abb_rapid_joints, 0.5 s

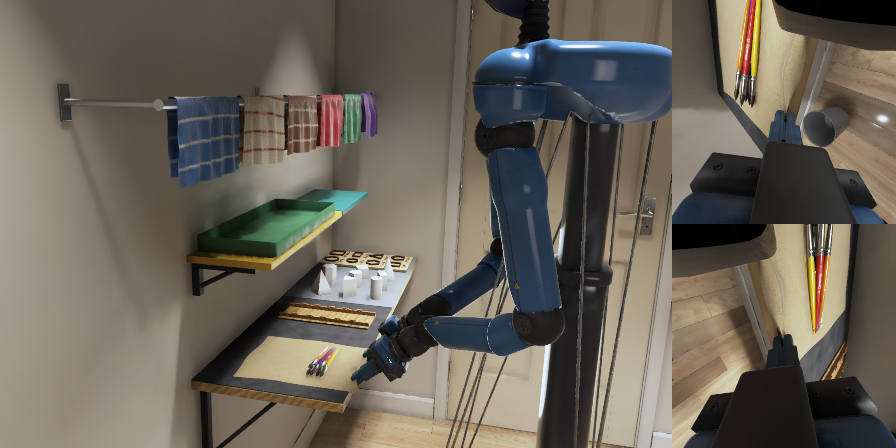R joints -53 -18 94 -50 -54 -13, 382 -39 771, 76 -1 -65, 65 -1 76, 2. L joints -41 -24 98 -47 -42 -23, 383 96 769, 76 -1 -65, -65 1 -76, 3. Torso joints 723. Base. Camera 106 1441 1468, 24 -95 -22, -97 -25 2
T_ROB_R: MoveAbsJ [-53.3,-17.9,93.6,-49.7,-53.6,-12.9], vmax, fine, tool0;
T_ROB_R: g_MoveTo 2.4;
T_ROB_L: MoveAbsJ [-40.9,-24.4,97.7,-46.8,-41.9,-23.0], vmax, fine, tool0;
T_ROB_L: g_MoveTo 2.8;
Set_torso [722.7];
Set_base [0.0,0.0,0.0];

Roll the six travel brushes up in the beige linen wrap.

T_ROB_R: MoveAbsJ [-53.3,-17.8,93.4,-49.8,-53.5,-12.7], vmax, fine, tool0;
T_ROB_R: g_MoveTo 6.9;
T_ROB_L: MoveAbsJ [-40.8,-24.2,97.7,-46.8,-41.8,-23.2], vmax, fine, tool0;
T_ROB_L: g_MoveTo 6.9;
Set_base [0.3,0.0,0.0];
